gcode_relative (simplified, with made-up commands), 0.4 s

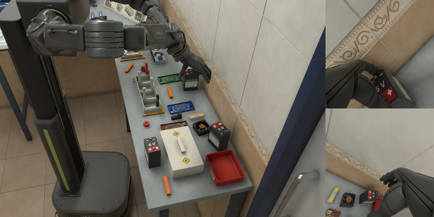R 551 -167 1197, 0 0 -100, 100 0 0, 81, tips 13 -10 103, 18 89 104, 3 90 105, -11 90 102, -24 88 86. L 568 125 996, -1 0 -100, -99 -17 1, 80, tips 13 7 104, 20 -85 105, 5 -86 105, -8 -33 55, -18 -32 50. Base. Camera 452 -1049 1886, -1 72 -69, 100 2 1

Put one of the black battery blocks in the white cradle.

T2 G91 G1 X-0.7 Y-0.1 Z-0.5 A0.0 B0.0 C0.0 S79.9
